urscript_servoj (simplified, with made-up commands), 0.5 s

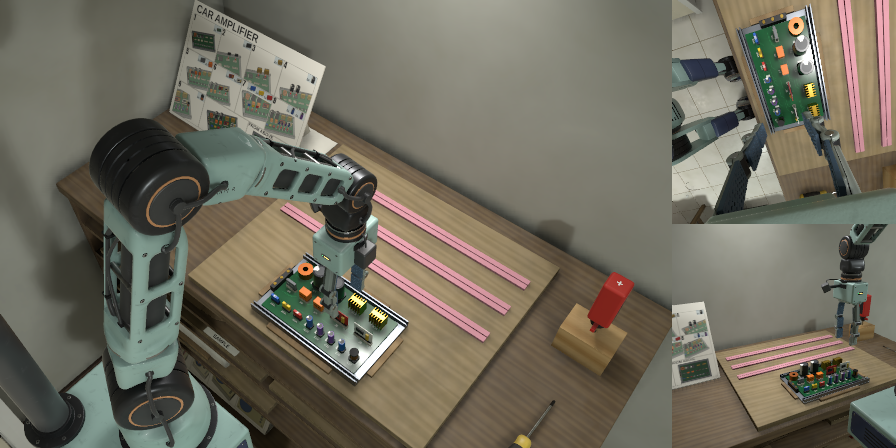R joints 28 8 20 126 -4 47 -96, 383 -62 193, 0 0 -100, 100 -1 0, 60. Torso joints 381. Base. Camera -132 -469 1170, 49 41 -77, 63 -77 0
servoj([0.4951, 0.1413, 0.3426, 2.1923, -0.0641, 0.8218, -1.6716])
rq_move(144)
set_torso([0.381])
set_base([0.000, 0.000, 0.0000])

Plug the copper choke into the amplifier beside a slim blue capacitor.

halt
